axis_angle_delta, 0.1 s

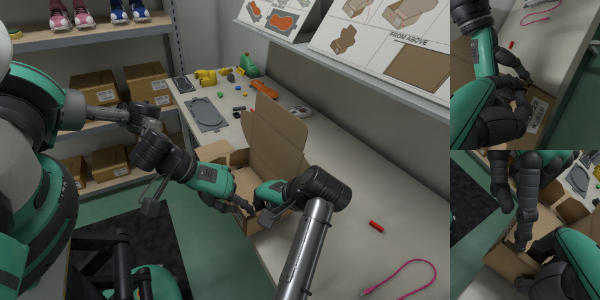R 504 -96 880, 0 -2 -100, -16 99 -2, 5, tips 15 41 124, 20 61 125, 5 61 124, -13 59 121, -28 59 109. L 411 -46 917, 16 12 -98, -87 48 -9, 0, tips 32 -77 94, 28 -117 118, 5 -40 64, -10 -37 59, -22 -38 54. Base. Camera 305 -367 1371, 27 72 -64, 92 -38 -4

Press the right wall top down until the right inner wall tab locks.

right position: 0.1 0.0 -0.2; rotation: 0.48 0.76 0.44 0.2; gripper: 0.0; thumb: 0.1 0.9 -0.3; index: 0.0 -0.7 -0.2; middle: 0.0 -0.1 -0.1; ring: 0.0 -0.1 0.0; little: 0.0 -0.1 0.0
left position: 0.0 0.3 -1.4; rotation: 0.64 0.76 0.08 3.2; thumb: 0.0 0.0 0.0; index: 0.2 1.0 0.4; middle: 0.0 0.0 0.0; ring: 0.0 0.0 0.0; little: 0.0 0.0 0.1
base: 0.0 0.0 0.0
